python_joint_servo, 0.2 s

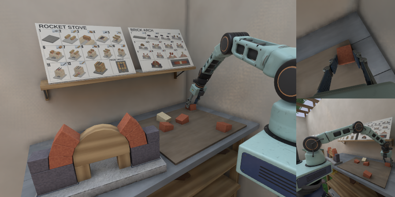R joints 31 68 0 56 17 32 -33, 717 -362 831, 44 -8 -89, -18 -98 0, 55. Torso joints 367. Base. Camera -68 524 1222, 81 -51 -27, -54 -84 -5
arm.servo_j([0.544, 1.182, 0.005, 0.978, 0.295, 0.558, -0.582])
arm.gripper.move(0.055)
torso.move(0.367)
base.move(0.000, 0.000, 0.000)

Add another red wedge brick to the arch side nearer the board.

arm.servo_j([0.549, 1.148, 0.010, 1.019, 0.295, 0.552, -0.588])
arm.gripper.move(0.046)
